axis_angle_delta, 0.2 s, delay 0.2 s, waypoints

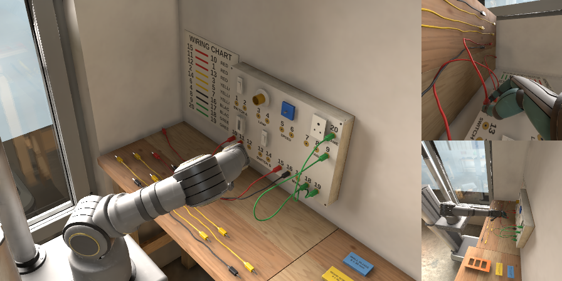R 588 114 140, 70 2 -71, -3 100 0, 0, tips 13 31 104, 13 50 106, 5 37 53. Base. Camera -183 -690 993, 52 64 -57, 77 -63 0

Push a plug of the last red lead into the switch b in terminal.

position: 4.5 0.7 -1.0; rotation: -0.05 0.01 1.00 0.5; thumb: 0.2 2.0 -0.8; index: 0.4 -2.1 -0.9; middle: 0.0 -0.1 0.1
base: 0.0 0.0 0.0
